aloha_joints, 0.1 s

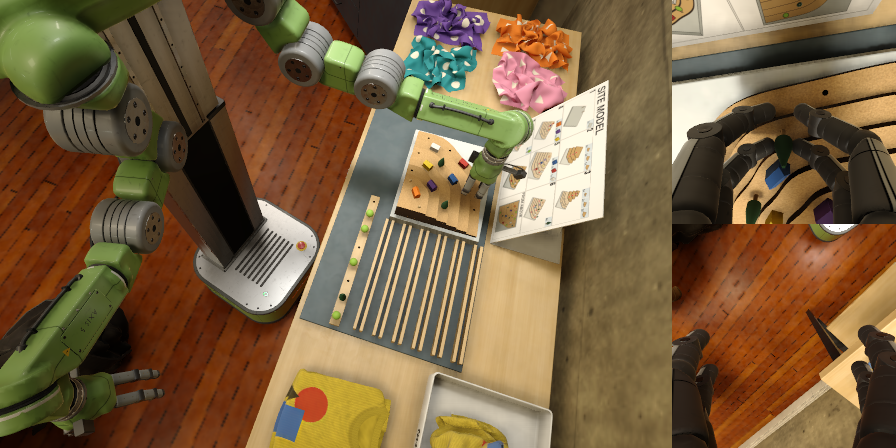R joints 62 -22 96 42 111 158 -8, 268 -549 222, 0 0 -100, 54 84 0, 126, tips 18 -74 147, 18 74 147, -18 74 147, -18 -74 147. L joints 14 32 41 16 34 -107 115, 630 338 83, 0 0 -100, 9 -100 0, 15, tips 19 16 147, 18 -15 146, -18 -16 147, -18 16 147. Torso joints 771. Base. Camera 608 -349 1028, -22 37 -90, 84 55 1
[0.252, 0.556, 0.709, 0.284, 0.594, -1.870, 2.005, 0.12, 0.019, 0.016, 0.147, 0.018, -0.015, 0.146, -0.018, -0.016, 0.147, -0.018, 0.016, 0.147, 1.084, -0.387, 1.681, 0.738, 1.941, 2.757, -0.147, 1.00, 0.018, -0.074, 0.147, 0.018, 0.074, 0.147, -0.018, 0.074, 0.147, -0.018, -0.074, 0.147, 0.771, 0.000, 0.000, 0.000]

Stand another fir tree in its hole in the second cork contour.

[0.252, 0.556, 0.709, 0.284, 0.594, -1.870, 2.006, 0.12, 0.019, 0.016, 0.147, 0.018, -0.015, 0.146, -0.018, -0.013, 0.146, -0.018, 0.013, 0.146, 1.084, -0.387, 1.681, 0.738, 1.941, 2.757, -0.147, 1.00, 0.018, -0.074, 0.147, 0.018, 0.074, 0.147, -0.018, 0.074, 0.147, -0.018, -0.074, 0.147, 0.771, 0.000, 0.000, 0.000]
